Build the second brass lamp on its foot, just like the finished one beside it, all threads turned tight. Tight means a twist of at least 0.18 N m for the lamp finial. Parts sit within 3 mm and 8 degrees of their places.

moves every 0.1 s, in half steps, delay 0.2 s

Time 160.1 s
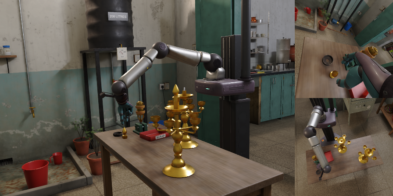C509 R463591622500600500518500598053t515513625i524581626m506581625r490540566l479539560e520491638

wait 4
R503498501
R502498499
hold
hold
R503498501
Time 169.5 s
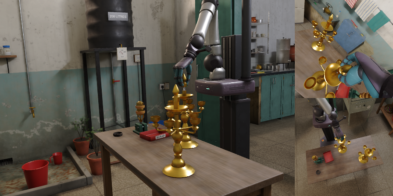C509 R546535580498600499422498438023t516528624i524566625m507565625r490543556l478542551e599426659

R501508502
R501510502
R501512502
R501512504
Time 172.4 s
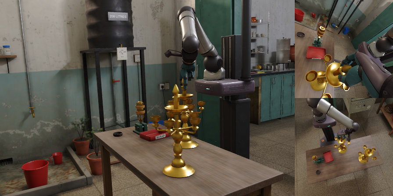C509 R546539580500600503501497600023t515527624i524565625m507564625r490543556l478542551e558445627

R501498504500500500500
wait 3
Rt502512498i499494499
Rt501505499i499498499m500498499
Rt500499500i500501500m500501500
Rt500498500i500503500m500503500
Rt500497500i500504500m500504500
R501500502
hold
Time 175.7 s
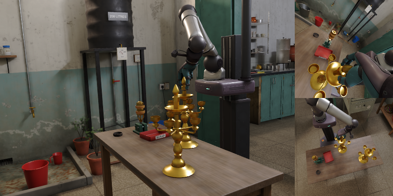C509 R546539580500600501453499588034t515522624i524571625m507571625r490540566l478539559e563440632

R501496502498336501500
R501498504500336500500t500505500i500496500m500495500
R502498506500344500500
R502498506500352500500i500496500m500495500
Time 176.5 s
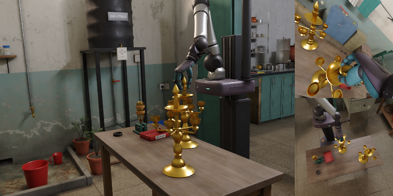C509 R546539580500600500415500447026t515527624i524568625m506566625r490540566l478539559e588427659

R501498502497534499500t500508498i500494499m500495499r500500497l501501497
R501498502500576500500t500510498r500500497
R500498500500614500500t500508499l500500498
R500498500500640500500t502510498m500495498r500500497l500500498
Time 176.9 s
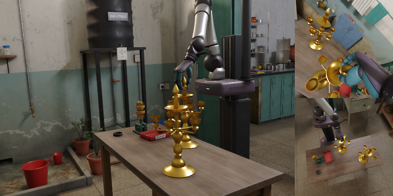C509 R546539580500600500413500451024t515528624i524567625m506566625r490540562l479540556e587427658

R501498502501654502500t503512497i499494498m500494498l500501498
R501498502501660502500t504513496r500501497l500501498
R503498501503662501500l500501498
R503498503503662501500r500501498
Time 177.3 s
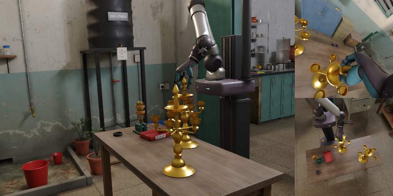C509 R546539580501600498405501530023t514527624i524566625m506565625r490541558l479541553e571433645

R501498504504662499500
R501498504502662499500t504514497r499501499l500501499
R501498502502638499500
R501498502502590499500r500501499
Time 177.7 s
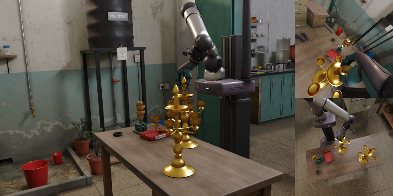C509 R546539580500600499451501587023t514527624i524566625m506565625r490542557l478541551e561441631

R499498504502522499500t502508498i499497499m500497499
R499498504502448499500t500501500i500499500m500499500r500499500
R499498504500392500500t500498500i500501500m500502500r500499501
R499498504500358500500t500497500i500504500m500504500
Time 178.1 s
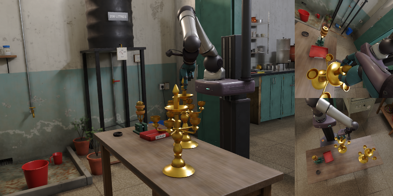C509 R546539580500600500492500600024t515527624i524566625m506565625r490542556l478542551e559444629

R501498504500344500500t500497500i500504500m500504500
R501498504500338500500i500502500
R501496504501336502500m500502500l500499501
R501498504501336502500i500501500m500502500r500500503
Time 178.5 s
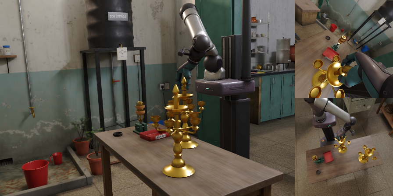C509 R546539580501600499422501562032t515523624i524570625m506569625r490541557l478542551e565437638

R503498503501338502500t500506500i500496500m500495500r500499509l501497509
R503500503501344502500m500495500l501498508
R504498505499360503500t500501500i500496500
R502498506499406503500t500504499i499500500m500500499e578482540
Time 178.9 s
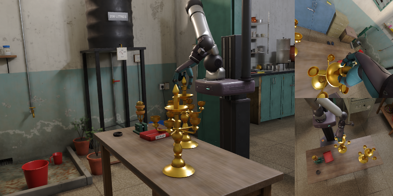C509 R546539580501600500400501492028t515525625i524568625m506568625r490540563l479539556e579429654

R501498504498452501500t500509498i499498500m500498499r500500499l500500499
R502498499498488501500t501514496i499495498m500495498r500500497l501500497
R500498500498514501500t501511497
R500498500497556499500t501511497i499493498m500495498r500500497l501501497
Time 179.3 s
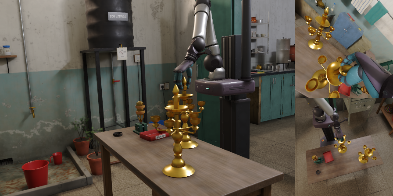C509 R546539580500600501417500445024t515528624i523568625m506566625r490540564l479539558e588427659

R500498500497598499500t501513496i499492498m500494498r500500497
R500498500498634501500t502513497r500500497l500500498
R500496500500652500500i499493499r500500497l500500498
R500498500501660502500l500500498
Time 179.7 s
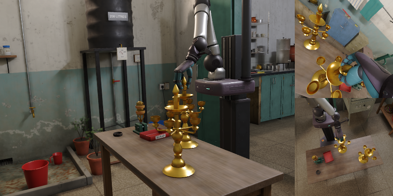C509 R546539580501600499402501480023t514528624i523567625m506565624r490540561l479540555e581429655

R501498502503662501500r500501497l500501498
R503498501504664501500t504515496i500495499l500501498
R503498503504664501500
R501498502504664501500t505515496r499501499l500501499
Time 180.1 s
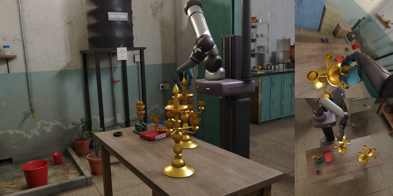C509 R546539580501600498420502560023t513527624i523566625m506565624r491541557l479541552e566436639

R501498502503654501500
R501498502502612499500
R499498504502554499500t504510498i499496499m500496499r500501499
R499498504502476499500t501503500i500499500m500499500r500501500
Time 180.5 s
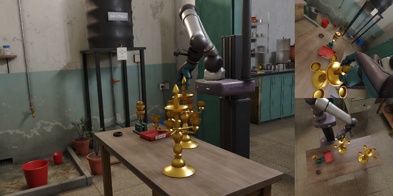C509 R546539580500600499480501598023t514528624i524566625m506565624r490542557l478542551e559443629

R499498504500412500500t500499500i500501500m500501500r500499500
R499498504500370500500t500497500i500503500m500503500r500499500
R499498504500348500500t500496500i500505500m500505500
R501498504501340502500i500504500
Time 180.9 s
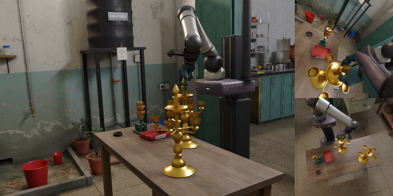C509 R546539580500600499461501592027t514525625i524568625m506567625r490541556l478542551e561442631

R503496503501336502500i500502500m500502500
R503498503501336502500r500499504l500499501
R503498503501338502500t501506500i500494500m500496501r500499510l501497509
R503498503501342502500l501498508
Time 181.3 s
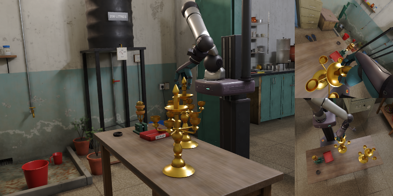C509 R546539580501600499409501542033t514522625i524571626m506570625r490541556l478542551e570433644

R504498505501350502500i500495500m500496500
R502498506499386503500t500504499i499500500m500500499r500500501
R499498504499434503500t500509497i499498498m500498498r500500497l500500498
R501498502496476501500t501513496i499494498m500496498
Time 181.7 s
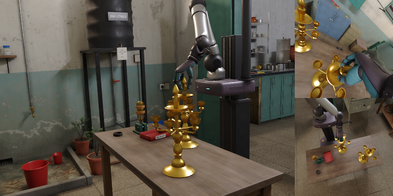C509 R546539580501600501408501461025t515526625i524567626m506567626r490540566l479539559e585428658

R500498500498502501500i499492498m500495498r500500497l501500497
R500498500497540499500t500512497i499492498m500494498r500500497
R500498500499582498500i499492498l501501498
R500498500499622498500r500500497l500500498
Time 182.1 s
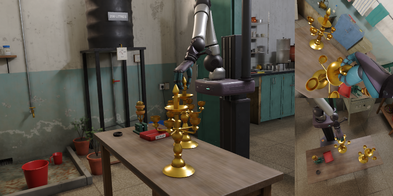C509 R546539580500600500414500449023t515528624i523567625m506566624r490540562l479539556e587427659

R499496503500644500500t502512497l500500498
R501498502501656502500r500501497l500500498
R501498504503660501500
R501498504503662501500t504514497i499494499m500496499r500501498l500501498
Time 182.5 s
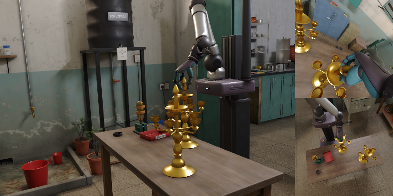C509 R546539580502600499400502503023t513528624i523566625m506566624r490540560l479539554e573431649

R501498504504662501500
R501498504504662501500
R501498504504662499500r499501499l500501499
R501498504502634499500t504512497
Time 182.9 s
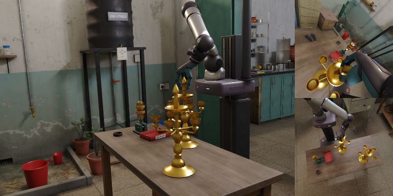C509 R546539580500600498436501577023t514528624i523566625m506566625r490541557l479540552e562440633

R501498504502588499500i499495498r500501499
Rt504511497m499497499r500501499
Rt504510497
Rt503512497m500496499
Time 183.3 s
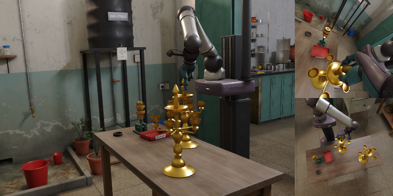C509 R546539580499600500499500600023t515528624i523566625m506566625r490542556l478541551e558445628

Rt503513497i500493499
Rt502514497m500496499
R499498504500498500500t501507498i500497499m500498499
R499498504500494500500t500499500i499501500m500501500
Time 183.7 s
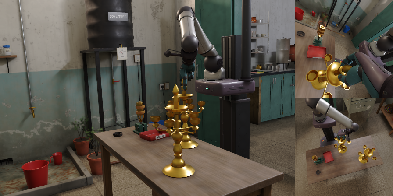C509 R546539580500600500501500600023t515528624i524566625m506565625r490543556l478541551e557445628

R499498504500462500500t500498500i499503500m500503500
R501498504500418500500t500497500i499505500m500504500
R501498504500376500500i500503500
R503498503500352500500i500501500
R501498504500342500500t500499500m500501500r500499502l500499501
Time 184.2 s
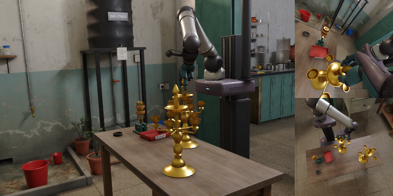C509 R546539580500600500469500595031t515524624i523570625m506569625r490543556l478541551e560443630

R501498502501338502500m500501500r500500503l500499503
R501496502499336503500t500499500i500501500m500501500r500499503
R503498503499336503500t500502500i501499500m500500501r500499506l501499505
R504498505501340502500t500505500i501495500m500496500r500498507l501499506
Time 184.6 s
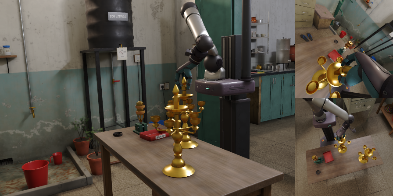C509 R545539580501600499408501540032t515523624i523570625m506570625r490542559l478540553e568435642

R504500505501346502500t500505500m500495500e619460590
R504498505501368502500t500502500i499500500m500499500
Rt500505498i499500499m500500499
R501496502498460501500t500510497i499496498m500497498r500500497l500500497
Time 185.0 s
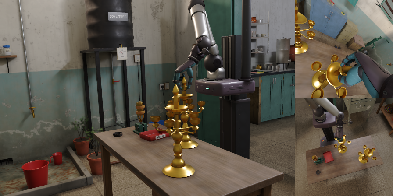C509 R546539580501600501408501460026t516526625i524567626m506567625r490540566l479539559e584428657

R500496500498492501500t501512496i500493498m500495498l501500497
R500498500498522501500r500500497
R500498500498566501500t501511497i499493499m500496499r500500497l501501498
R500498500498606501500l500500498
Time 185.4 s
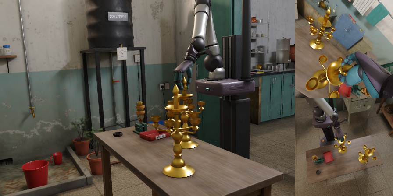C509 R546539580500600501415501447023t516529623i524568625m506566624r490540563l479539556e588427659

R500496500498638501500m500495499r500500497l500500498
R498498501500654500500r500501497l500500498
R501498502501660502500
R501498502503662501500t504513497m500497499r500501498l500501498
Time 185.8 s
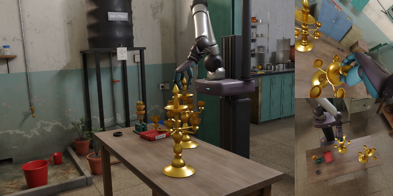C509 R546539580501600499400501494023t514528624i523567625m506566625r490540560l479540554e575431650

R501498504504662501500
R501498504504664501500
R501498504504664499500t505513497r500501499l500501499
R501498504502648499500
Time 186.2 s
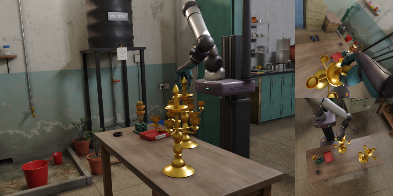C509 R546539580500600498430501571023t514528624i523566625m506566625r490541557l478541552e563439634

R501498504502602499500
R499498504502540499500t503509498i500497499m500498499
R499498504502462499500t500502500i500499500m500499500
R499498504500402500500t500498500i500501500m500502500
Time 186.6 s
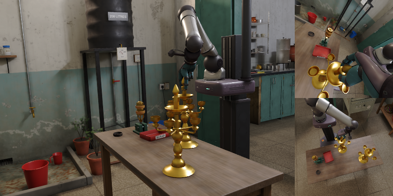C509 R546539580500600499493501600023t515528624i523567625m506566625r490542557l478542551e558444628

R499498504500362500500t500497500i500503500m500504500
R501498504501346502500i500503500
R501498504501338502500
R503496503501336502500t500499500
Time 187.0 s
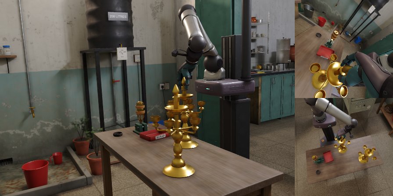C509 R546539580500600499449501586029t515524624i524569625m506568625r490542557l478542551e563440634

R501498504501336502500
R503498503501338502500t500505500i500495500m500496501r500499510l501497508
R504498505501342502500t500505500
R504498505501354502500t500499500m500496500
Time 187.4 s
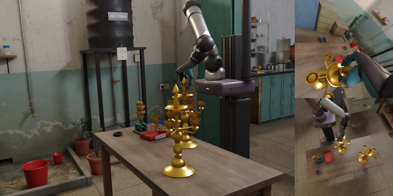C509 R545539580501600499401501517031t515523624i524570625m506569625r490542557l478541552e574431650

R502498506499396503500t500503499i500500499m500500499r499500501
R501498504498444501500t501509498i500498499m500498498r500500497l500501498
R501498502496484501500t501514497i499494498m500496498r500500497l501500497
R501498502498510501500r500500497l501500497
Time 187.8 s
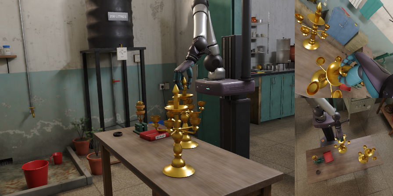C509 R546539580500600501416501446025t515527624i524568625m506566625r490540565l479539559e587427659

R500498500498552501500i499492498m500495498r500500497l501500498
R500498500499594498500t500508498i499493499m500496499r500500497l500500498
R500498500500630500500t501507498i499494499m500497499r500500497l500500498
R501498502500650500500t502509498m500496499r500500497l500500498
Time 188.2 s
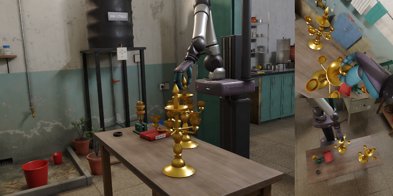C509 R546539580501600500407501462023t514528624i524567625m506566624r490540561l479539555e584428657

R501498502501658502500t504512498i499494499m500496499l500501498
R503498503503662501500t504514497m500495499r500501498
R503498503503662501500l500501499
R501500504504662501500i499494498r499501498l500501499
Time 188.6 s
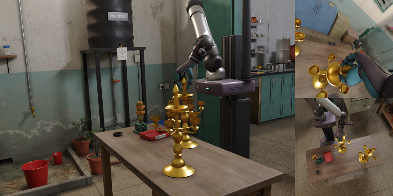C509 R546539580501600498405501530023t513527624i523566625m506565625r490540558l479540553e569434643

R501500502504662501500t505513497m500496498
R501500502504658499500t505512497i499495498r500501499l500501499
R501498502502618499500
R499498504502562499500t503510497m500497499
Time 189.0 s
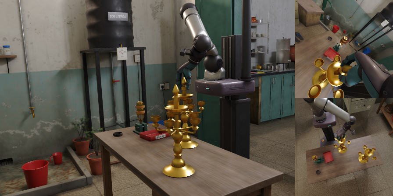C509 R546539580500600499469501595023t514527624i523566625m506565625r490542557l478541551e560442630

R499498504500484500500t501504499i500498500m500499500
R499498504500416500500t500498500i500501500m500501500r499499500
R499498504500370500500t500497500i500503500m500504500
R499498504500348500500t499496500i500504500m500504500
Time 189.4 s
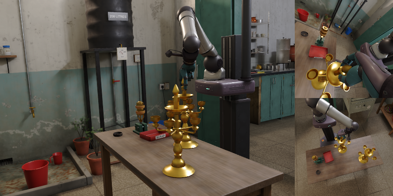C509 R546539580500600500481500598025t514526624i523567625m506566625r490542556l478541551e559443629

R501498504500340500500i500503500m500503500
R503498503501338502500
R503498503501336502500t501499500m500501500r500500503l501498502
R503498503501336502500t501505500i500496500m500496500r501499510l501498509
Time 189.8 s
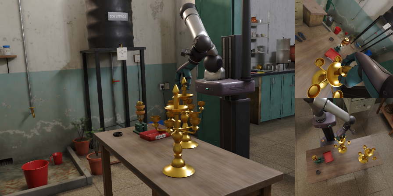C509 R546539580501600499422501562032t514523624i523571625m506570625r490541557l478541551e566436640

R503498503501340502500
R504498505501346502500i500496500
R502498506499382503500t500502500i500501500m500501500r500500501l500500501
R501498504499430503500t500506498i500499499m500499499r500500498l500500499
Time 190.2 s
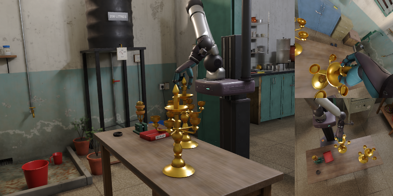C509 R546539580501600501404501472026t515525624i523567625m506566625r491540566l479539560e580429656

R501498502496474501500t501511497i499495498m500496498r500500497l500500497
R500498500498500501500t501512497i499493499m500495499r500500497
R500498500497540499500t500508498i500494499m500496499r500500497l501500497
R500498500499586498500t500507499i500496500m500497500r500500497
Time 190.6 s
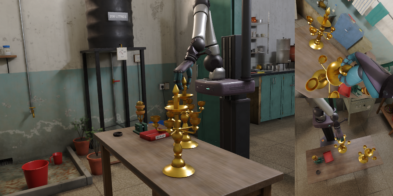C509 R546539580500600500417500445024t515528624i523568625m506566624r491540564l479539558e587427660

R500498500499626498500t501508498i500495499m500497499r500500497l501501498
R501498502500650500500t503510498m500496499r500500497l500500498
R501498502501660502500t504512497l500500498
R503500501503662501500t504513497r499501497l500500498
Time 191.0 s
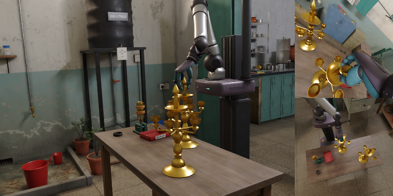C509 R546539580502600499400502494024t513527624i524566625m506565625r491540560l479540554e576430652

R503500501503662501500i499496499l500501498
R501500502504662501500
R501498502504664501500t505513497m499496498r500501499l500501499
R501500504504662499500i499495499l500501499
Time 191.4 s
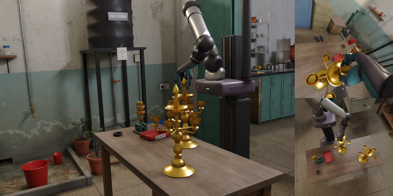C509 R546539580500600498423502563023t513527624i524566625m506565625r490541557l479540552e564438636

R501498504504630499500t505512497r500502499
R499498504502582499500
R499498504502540499500
hold
